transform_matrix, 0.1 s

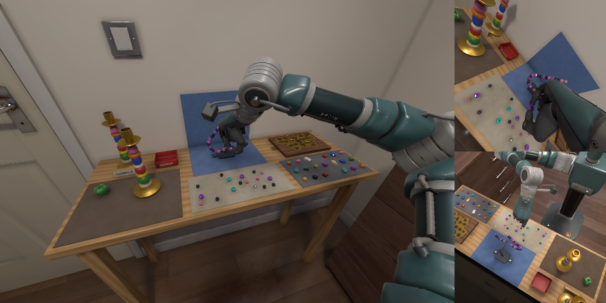R 515 -166 138, -1 -11 -99, 97 24 -4, 4, tips 18 33 106, 18 60 107, 7 44 64, -10 41 59, -22 41 53. Base. Head -18 33. Camera 137 -30 401, 79 -25 -55, -30 -95 0
matrix: -0.246 0.969 -0.008 0.515 0.963 0.244 -0.113 -0.166 -0.108 -0.036 -0.994 0.138; gripper: 0.004; thumb: 0.018 0.033 0.106; index: 0.018 0.060 0.107; middle: 0.007 0.044 0.064; ring: -0.010 0.041 0.059; little: -0.022 0.041 0.053
base: 0.000 0.000 0.000
head: -0.308 0.583

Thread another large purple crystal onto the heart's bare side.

matrix: -0.246 0.969 -0.008 0.524 0.957 0.242 -0.163 -0.192 -0.156 -0.047 -0.987 0.187; gripper: 0.000; thumb: 0.018 0.035 0.105; index: 0.018 0.057 0.106; middle: 0.007 0.045 0.065; ring: -0.010 0.041 0.058; little: -0.021 0.041 0.053
